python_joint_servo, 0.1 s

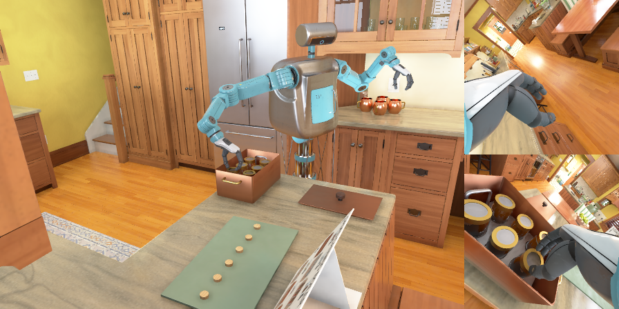R joints 112 117 -120 59 128 -71 -90, 157 -703 129, 1 1 -100, 92 39 1, 34, tips 15 22 124, 24 71 125, 7 71 125. L joints -7 60 49 128 68 -103 20, 327 474 323, 0 0 -100, -99 -15 0, 44, tips 15 -18 124, 24 -76 125, 6 -76 126. Torso joints 458. Base. Camera 1279 -1594 735, -73 58 -36, 64 77 -5
right.servo_j([1.963, 2.034, -2.098, 1.032, 2.226, -1.239, -1.563])
right.gripper.move(0.034)
right.move_thumb(0.015, 0.022, 0.124)
right.move_index(0.024, 0.071, 0.125)
right.move_middle(0.007, 0.071, 0.125)
left.servo_j([-0.128, 1.052, 0.864, 2.233, 1.195, -1.794, 0.344])
left.gripper.move(0.044)
left.move_thumb(0.015, -0.018, 0.124)
left.move_index(0.024, -0.076, 0.125)
left.move_middle(0.006, -0.076, 0.126)
torso.move(0.458)
base.move(0.000, 0.000, 0.000)

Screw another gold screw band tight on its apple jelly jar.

right.servo_j([1.950, 2.071, -2.124, 1.097, 2.211, -1.106, -1.446])
right.move_thumb(0.015, 0.022, 0.125)
right.move_index(0.024, 0.072, 0.126)
left.servo_j([-0.126, 1.058, 0.858, 2.240, 1.196, -1.795, 0.356])
left.move_thumb(0.015, -0.017, 0.124)
